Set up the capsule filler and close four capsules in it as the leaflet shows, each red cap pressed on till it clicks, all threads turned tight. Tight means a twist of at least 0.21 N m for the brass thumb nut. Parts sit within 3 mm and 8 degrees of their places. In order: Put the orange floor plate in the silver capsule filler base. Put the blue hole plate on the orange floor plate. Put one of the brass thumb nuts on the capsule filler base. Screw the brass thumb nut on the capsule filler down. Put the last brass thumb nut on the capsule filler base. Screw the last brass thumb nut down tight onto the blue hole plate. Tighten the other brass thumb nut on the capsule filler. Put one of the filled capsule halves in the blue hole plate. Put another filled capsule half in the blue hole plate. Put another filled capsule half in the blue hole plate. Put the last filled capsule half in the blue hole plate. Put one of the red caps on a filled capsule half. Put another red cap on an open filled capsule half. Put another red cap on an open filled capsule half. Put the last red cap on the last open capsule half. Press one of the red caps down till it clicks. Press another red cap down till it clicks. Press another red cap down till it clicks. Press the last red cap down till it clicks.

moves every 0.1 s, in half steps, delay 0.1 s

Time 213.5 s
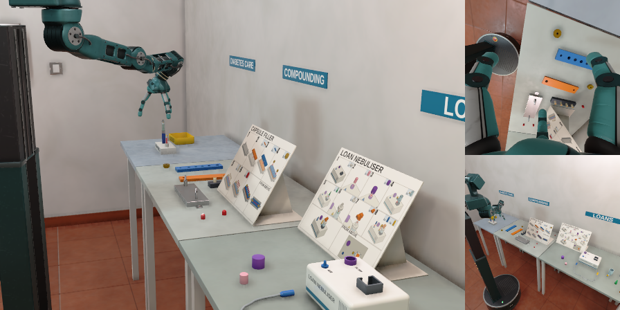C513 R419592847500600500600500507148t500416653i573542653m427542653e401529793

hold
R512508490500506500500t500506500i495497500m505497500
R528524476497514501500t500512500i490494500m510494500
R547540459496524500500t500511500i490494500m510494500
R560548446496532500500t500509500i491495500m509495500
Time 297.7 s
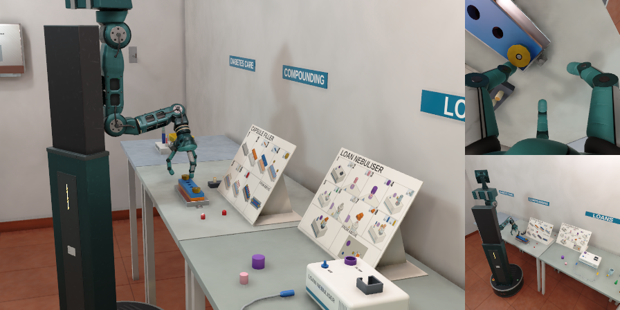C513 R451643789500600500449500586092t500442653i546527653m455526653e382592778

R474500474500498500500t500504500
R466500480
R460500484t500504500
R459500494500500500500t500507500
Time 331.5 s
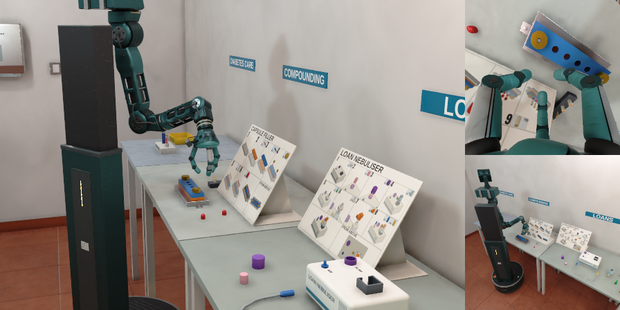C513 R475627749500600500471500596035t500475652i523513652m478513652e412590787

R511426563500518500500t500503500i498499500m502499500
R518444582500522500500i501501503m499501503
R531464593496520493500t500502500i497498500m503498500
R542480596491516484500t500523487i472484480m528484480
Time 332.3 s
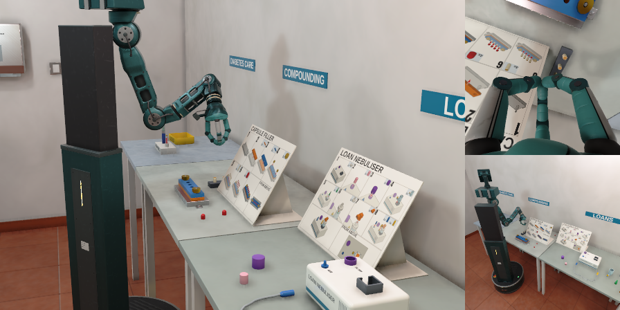C513 R490611782515599493494508599013t500483650i512507650m488507650e424587797

R571536564511516495500
R568550561513520501500
R554562548513524509500
R540568535511526518500
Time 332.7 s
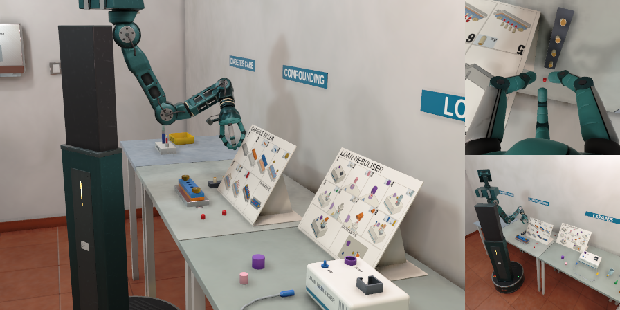C513 R505620796517599498507501600025t500479653i518510652m482510652e436581801

R527572522506524521500
R516572512503520520500
R506564507502514514500
R501550502500508506500
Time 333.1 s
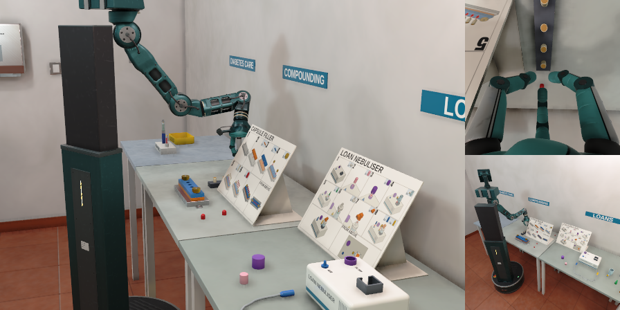C513 R510635800502600500524499597025t500479653i518510652m482510652e449573804

R498528501
R498508501500500500500
hold
hold
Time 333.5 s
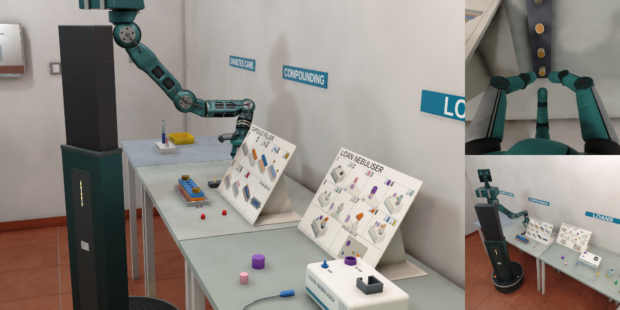C513 R509640801500600500526500597025t500479653i518510652m482510652e450572804

R502514499501506502500
R501530498501512502500
R502538499
R502538499500504500500
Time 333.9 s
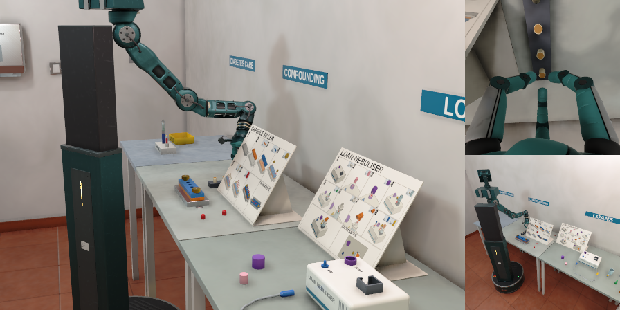C513 R510644800499600500531500595025t500479653i518510652m482510652e453569804

R502532499
R500524500
hold
hold
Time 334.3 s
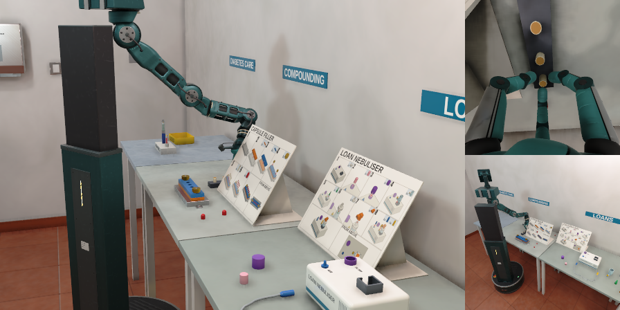C513 R510650800499600500532500595025t500479653i518510652m482510652e457566805

R500500500
hold
Rt500504499i498499500m502499500
Rt500506499i496498500m506496500
Rt500505500m508495500
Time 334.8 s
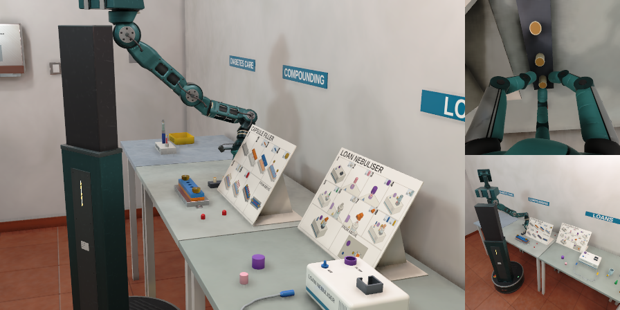C513 R510651800499600500532500595022t500481652i517510652m483510652e457566805

Rt500504500i496498500m504498500
Rt500504500i496498500m504498500
Rt500504500i496498500
Rt500501499i498499499m502499499
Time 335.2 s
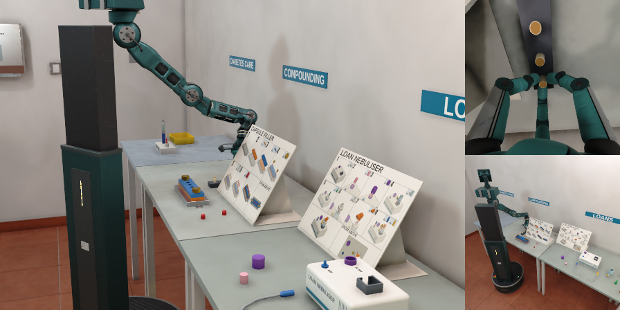C513 R510650800499600500532500595012t500486652i513508653m488507653e457566805

Rt500504497i494497496m506496496
Rt500507496i490494494m510494494
Rm510494494
R500498500
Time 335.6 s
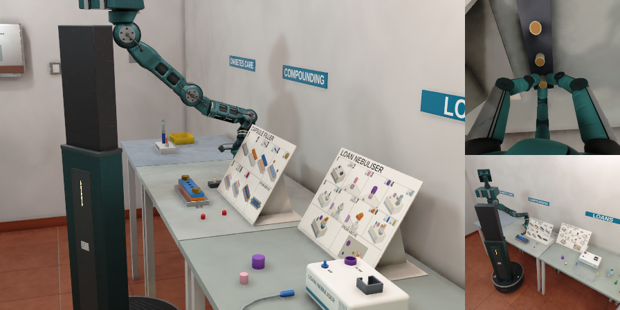C513 R510651800499600500532500595009t500487651i512507652m490506652e457566805

R500482500t500505498i493496496m507496496
R499464498t500504498i494497497m506497497
R488446495
R474434488501498498500t500505498
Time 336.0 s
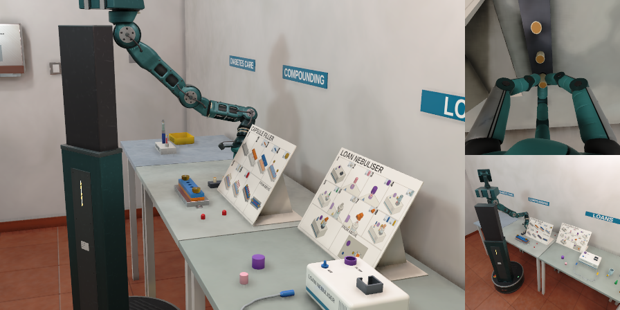C513 R510645800499600500532500595009t500487652i512507652m490506652e452570804

R458446482502494491500t500506497i492495496m507496496
R446468475500488484500t500507497i491495495m508495495
R432480470499486480500i491494495m509495495
R417484466497488482500
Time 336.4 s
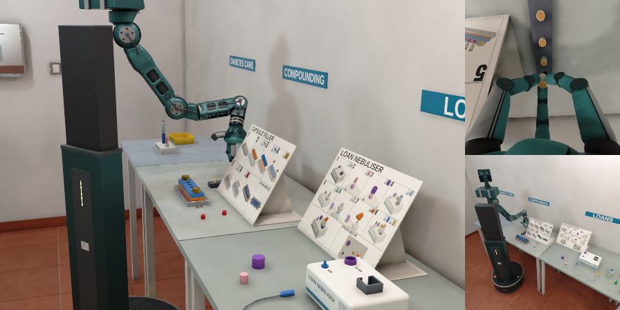C513 R501635796508600501526497597009t500487652i512507652m490506652e433584799

R405490463496492486500
R403494462495496491500i491494495
R403496464497498495500
R404498466497500497500
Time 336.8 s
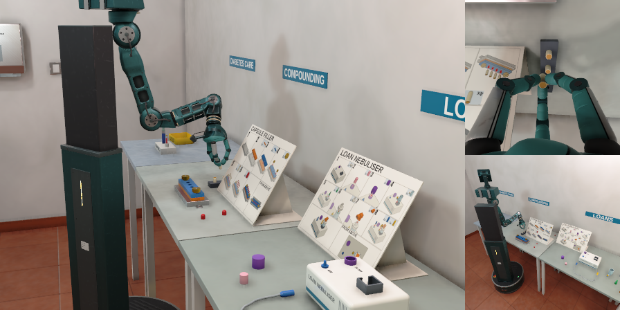C513 R481633788518598499521497598009t500487652i512507652m490506652e408591795

R404500468498502501500
R402502468497506503500t500505497i493495496m507496496
R404502466497508505500t500504498i494496497m506496497
R409502460500512508500i494496497m505497497
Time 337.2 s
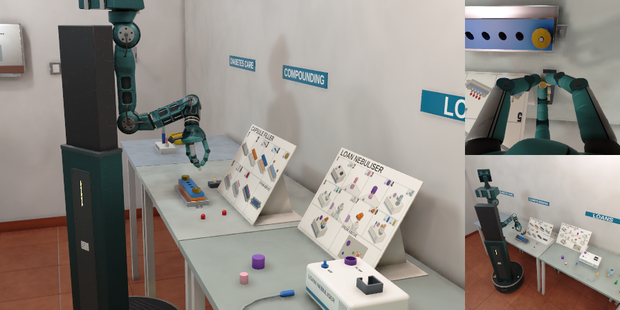C513 R460633781518598497523499597009t500487652i512507652m490506652e388591792

R428502447501516512500i494496497
R468502428502522516500i494496497
R513504416503524518500t500505497i493495496m507496496
R545504412504522515500t500506497i492494495m508495496
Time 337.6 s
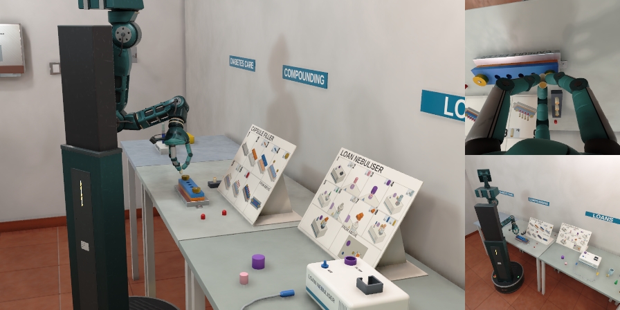C513 R448633768509600497536500593009t500487652i512507652m490506652e389591794

R559504412506518513500t500507497i491494495m509495495
R560504414505512509500i491494495
R550510425501508504500i491494495
R532520450i491494495
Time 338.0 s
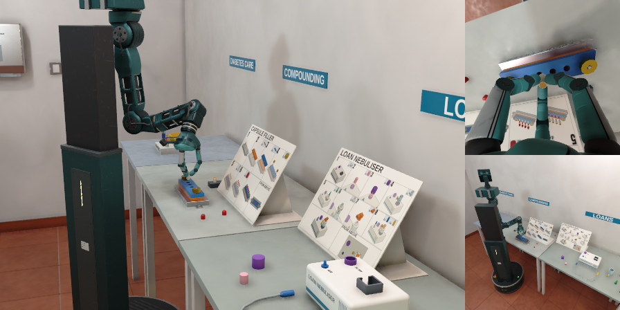C513 R459635750500600501547499588009t500487651i512507652m490506651e409591788

R514524476
R504514493
R502504499
hold
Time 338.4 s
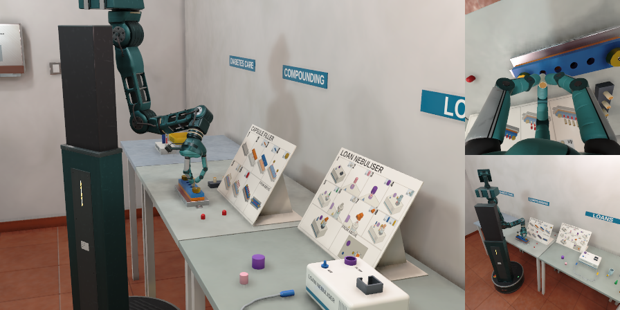C513 R462638744500600501547500588009t500487652i512507652m490506651e411590786

hold
R502506499i492494495
R502514501500502500500i492494495
R502520501i492494495
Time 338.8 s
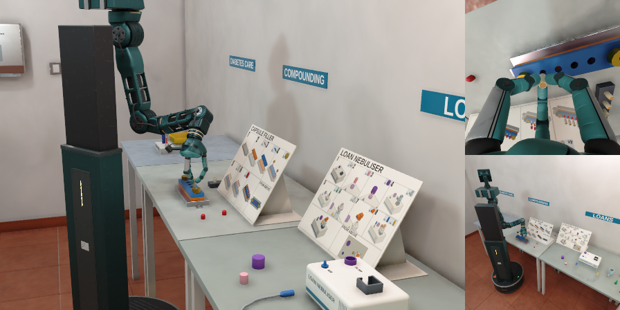C513 R463639744500600500548500588009t500487652i512507651m490506651e411590786

R500520500i492494495
R500516500i492494495
R500512500i492493495
R500506500i492493495
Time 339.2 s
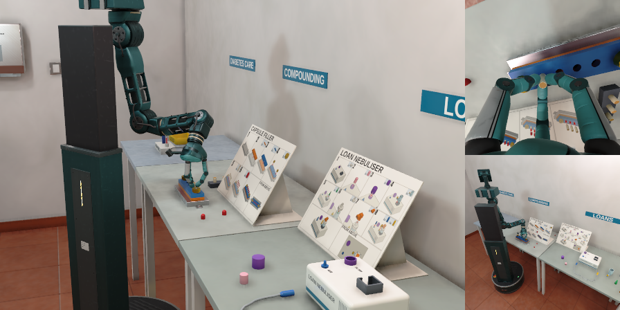C513 R463643745500600500548500588009t500487651i512507651m490506651e411590786

Ri492493495
Ri492493495
R500500500i492493495
Rt500505498i494495497m506496497
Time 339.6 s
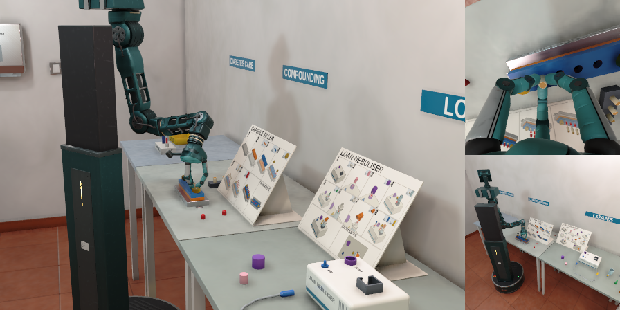C513 R463644745500600500548500588009t500487652i512507651m490506651e411590786

Rt500502499i498498499m502499499
Rt500499500i501500500m499500500
Rt500499500i501501500m499501500
Rt500498500i501501500m498501500
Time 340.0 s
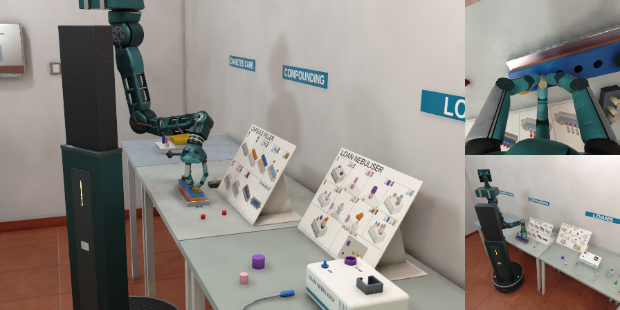C513 R463644745500600500548500588012t500486652i513508652m489507652e411590786

Rt500498500i502501500
Rt500495500i504502500m495503500
hold
Rt500496500m496502500
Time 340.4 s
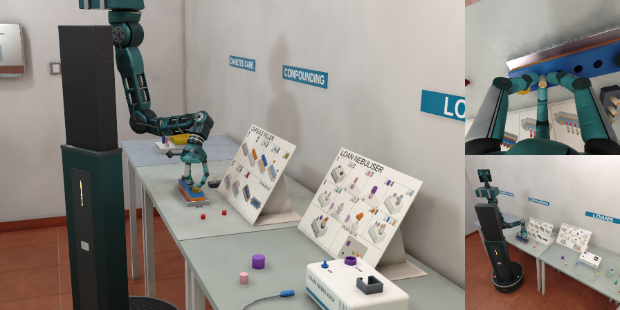C513 R463644745500600500548500588020t500481652i516509652m485509652e411590786

hold
Rm498501500
Rm499501501
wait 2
R500478500
R502458506
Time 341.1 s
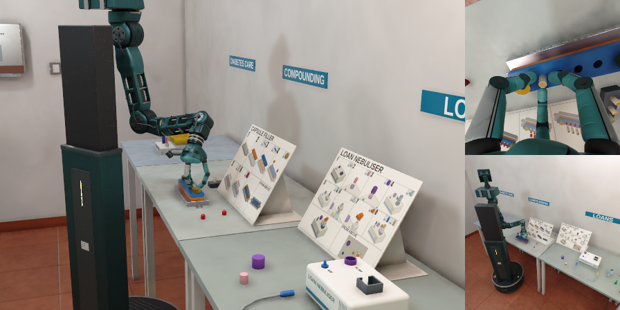C513 R463643745500600500548500588024t500480652i517510652m482510653e411590786

R509452535500496500500
R515460571498490499500
R522476591496484493500
R528492598494480487500
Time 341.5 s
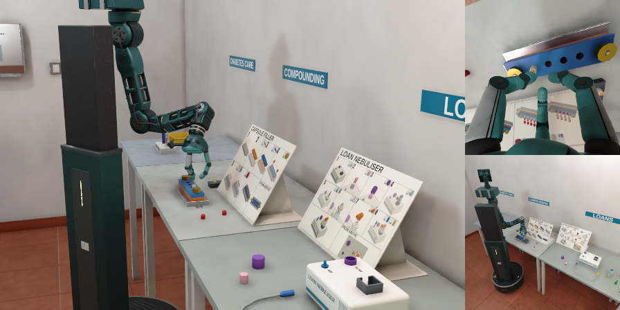C513 R465634754501600499544501590024t500480652i517510652m482510653e409591789

R540498595496480486500
R553500589498480486500
R565500582499484488500
R572502576502488491500
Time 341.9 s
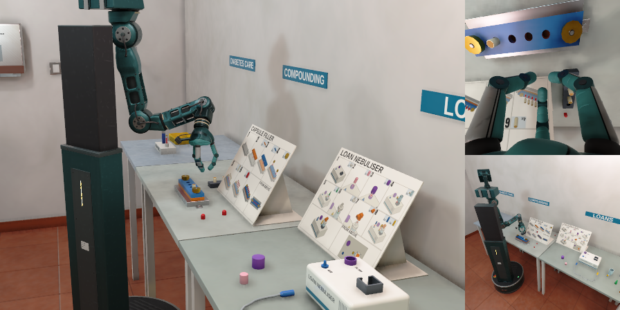C513 R475633774512599496530500595024t500480652i517510652m482510653e410591793

R577502571502492493500
R579502570501494496500
R576510569502498501500
R571518564502502506500
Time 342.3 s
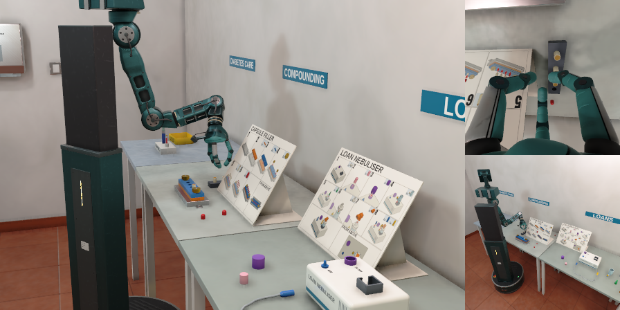C513 R491634790515599497525499597024t500480652i517510652m482510653e425587798

R548526541500506508500
R524530519500506508500
R505520505501504504500
hold
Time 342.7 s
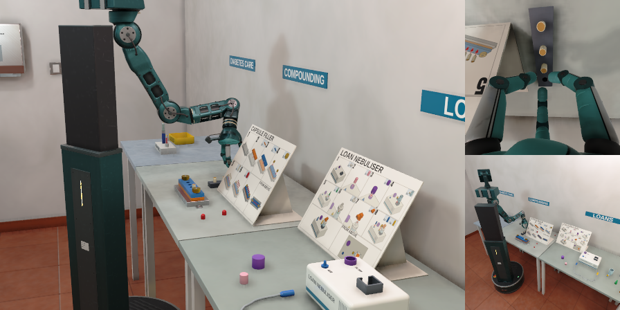C513 R500640798509600496529501596024t500480652i517510652m482510653e435582802

hold
hold
R500514500
R502530499
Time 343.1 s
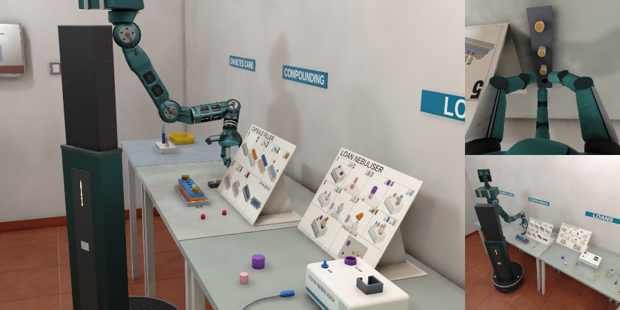C513 R500640798510599497529500596024t500480652i517510652m482510653e435582801

R501538498
R499538498
R500532500
R500522500
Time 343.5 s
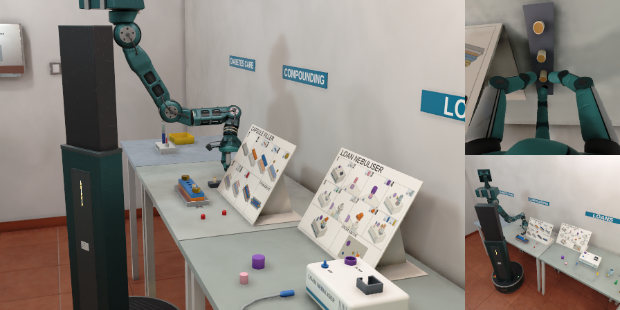C513 R500648797509600497529500596024t500480652i517510652m482510653e436582802

R500512500
hold
hold
hold
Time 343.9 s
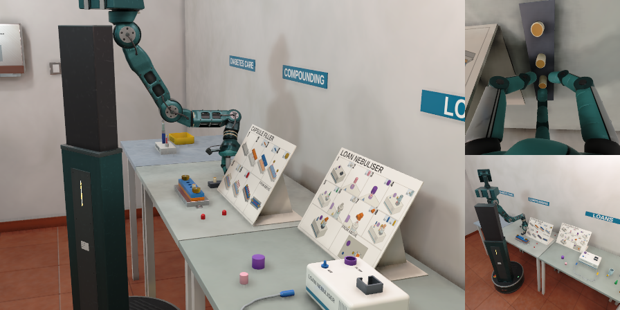C513 R500650797510599497529500596024t500480652i517510652m482510653e436582802

Rt500504501i497498501m505497500
Rt500509501
Rt500504500i496498500m505497499
Rt500505500i495497500m505497500
Rt500502499i497499499m502499499
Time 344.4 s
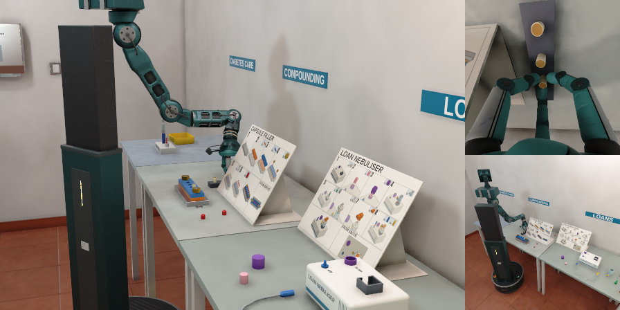C513 R500650797510599497529500596013t500486653i514508653m487507653e436582802

Rt500505498i494497497m505497497
Rt500508496i491495494m509495494
Rt500508496i490494494m510494494
R500490500
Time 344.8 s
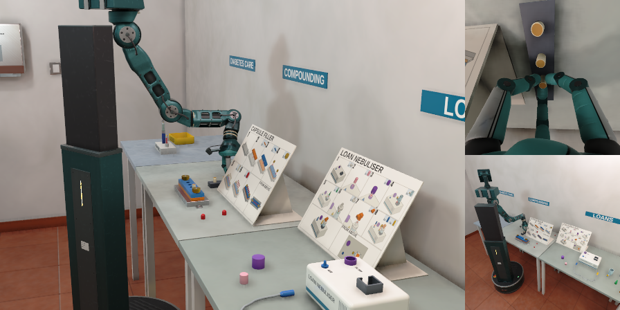C513 R500650797510599497529500596009t500488652i512507652m489506651e436582802

R500476500
R495452495500498500500
R488428487501496498500
R471428468501496496500
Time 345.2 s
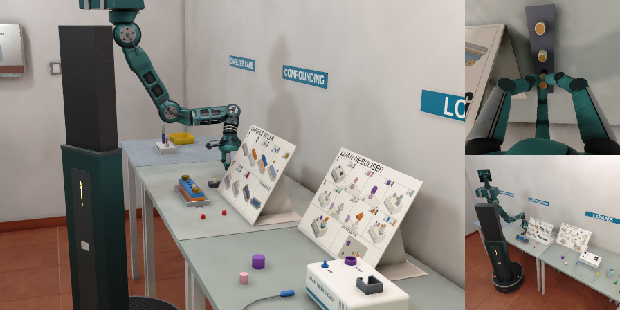C513 R499641796511599497527500596009t500488652i512507652m489506651e433583801

R450450445500496494500
R435474428
R430490423499502502500
R432500423498506507500
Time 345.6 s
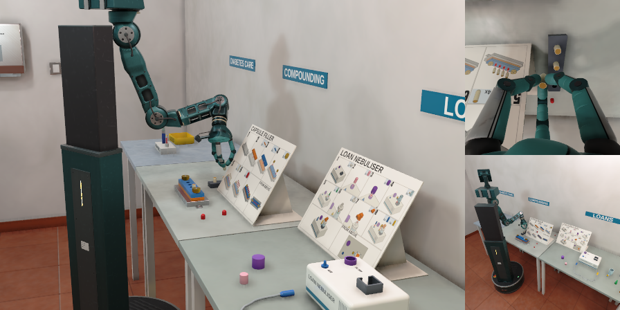C513 R487633783513599498526499596009t500488652i512507652m489506651e420589795

R434502422500510508500
R434502424500514508500
R432502425500514508500
R430502425499512504500
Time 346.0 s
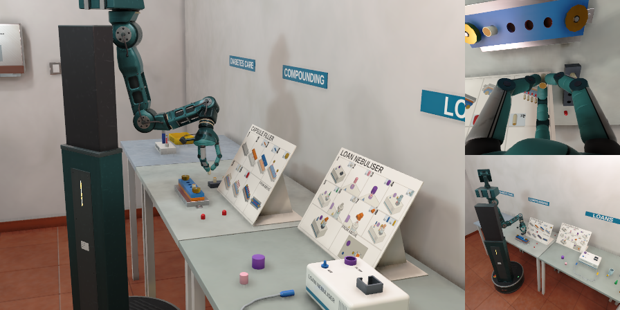C513 R472634766507600498535500594009t500488652i512507652m489506651e410591791

R430504425498510499500
R444512438497506497500
R465522462497502497500
R485524483
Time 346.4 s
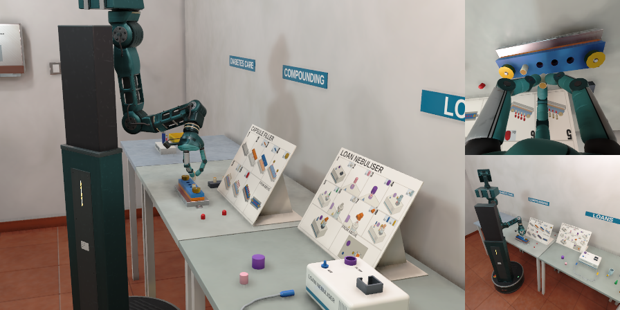C513 R460636753509600497539500592009t500488652i512507652m489506651e401592791

hold
hold
R500500500
hold
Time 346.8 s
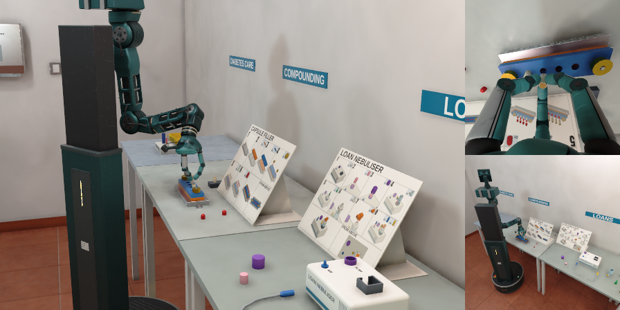C513 R460638752509600496539500592009t500488652i512507652m489506651e400592791

R499504498
R500512500
R502518499
R502522499
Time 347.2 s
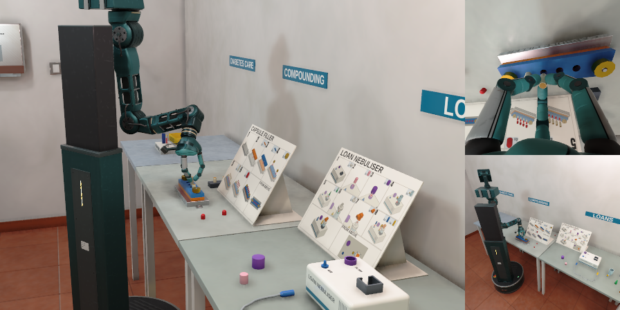C513 R460641752509600496539500592009t500488652i512507652m489506651e400592792

R500522500
R500516500
R500510500
hold
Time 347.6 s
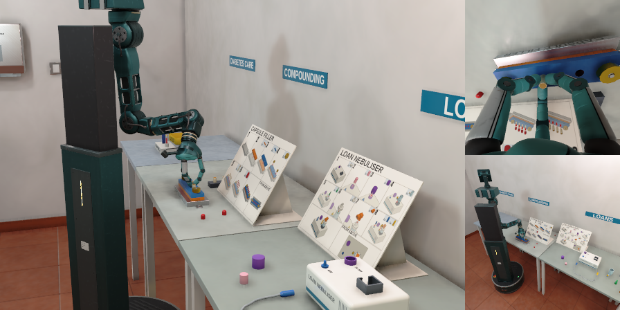C513 R460644752509600496539500592009t500488652i512507652m489506651e399592792

hold
Rt500508496i491496495m509496496
hold
Rt500504498i495498498m505498498
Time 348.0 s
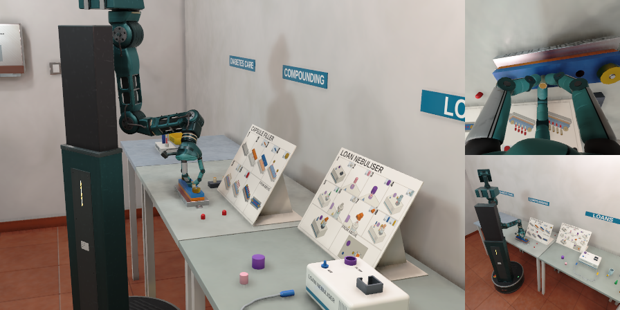C513 R460644752509600496539500592009t500488652i512507652m489506652e399592792

Rt500499500i499500500m500500499
Ri501500500m499500500
Rt500498500i501501500m499501500
Rt500498500i502501500m498501500
Rt500497500i502501500m498501500
Rt500495500i504502500m496502500
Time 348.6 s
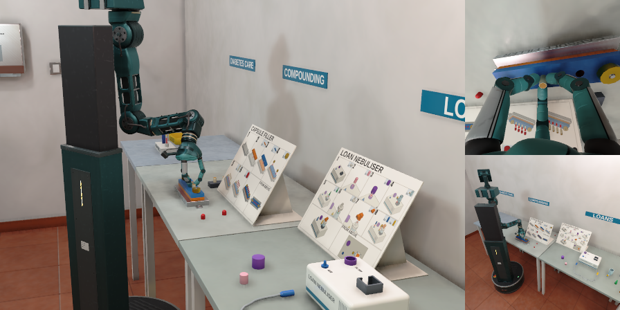C513 R460644752509600496539500592014t500485652i514508652m487508652e399592792

Rt500495500m496502500
hold
hold
hold
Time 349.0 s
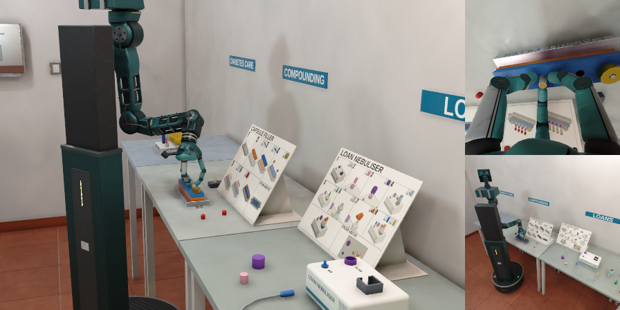C513 R460644752509600496539500592023t500480652i517510652m483510652e399592792

hold
R500480500
R503460503
R519452526501498504500
R539458552503494505500
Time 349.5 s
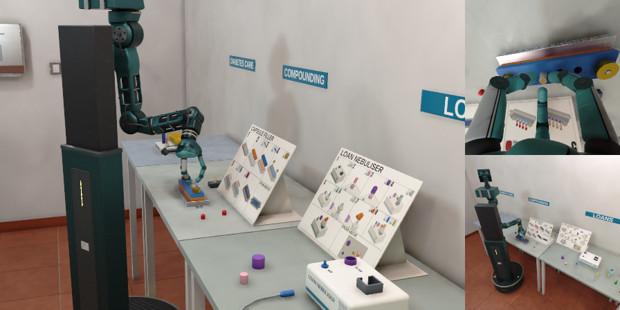C513 R461638753509600496539500592023t500480652i517510652m483510652e401592791

R553474569503490503500
R558490578501488502500
R557498582499486498500
R557500580500484494500
